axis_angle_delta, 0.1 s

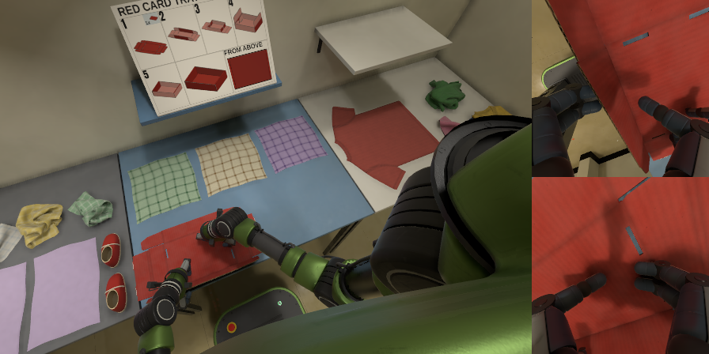R 406 23 3, 2 2 -100, -47 -88 -3, 34, tips 0 -26 129, 12 25 131, -12 25 131. L 305 160 30, 13 -7 -99, 87 -46 15, 44, tips 0 31 129, 12 -30 131, -12 -30 131. Base. Camera 88 -28 940, 46 -21 -86, -41 -91 0

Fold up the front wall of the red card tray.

right position: -0.3 -0.2 -1.5; rotation: -0.77 0.63 0.13 1.6; gripper: 5.2; thumb: 0.0 -1.4 0.6; index: 0.0 0.1 0.2; middle: 0.0 0.5 0.2
left position: 0.1 0.2 -0.1; rotation: 0.63 0.73 0.26 0.3; gripper: 4.4; thumb: 0.0 0.0 0.0; index: 0.0 0.0 0.0; middle: 0.0 0.0 0.0
base: 0.0 0.0 0.0
